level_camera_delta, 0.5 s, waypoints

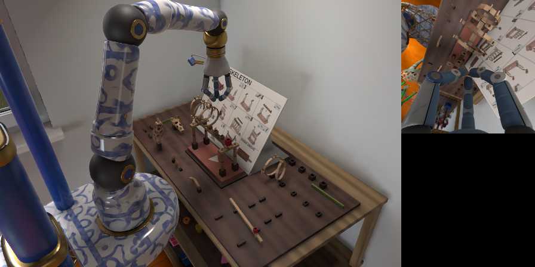R 25 522 962, 0 100 1, 85 0 53, 9, tips 0 -14 145, 10 6 145, -10 6 145. Base. Camera 833, -3 57 82, 100 6 0

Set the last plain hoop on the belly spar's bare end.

R629583425509479501505t500499502i503502502m498501502 B500500500
